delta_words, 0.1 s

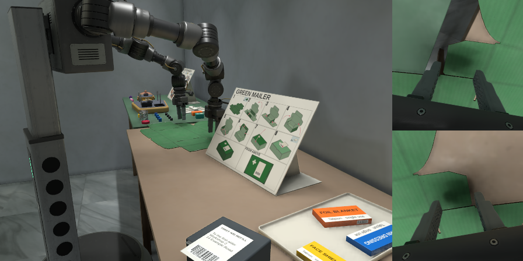R 75 381 1372, -4 100 6, 47 8 -88, 50. L -92 377 1685, 5 99 -11, 47 -12 -88, 50. Base. Camera 1200, -1 26 97, 100 2 0

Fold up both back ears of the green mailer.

R right 1 down 21 tipaway 0 L down 22 away 1 tipaway 0 B500500500
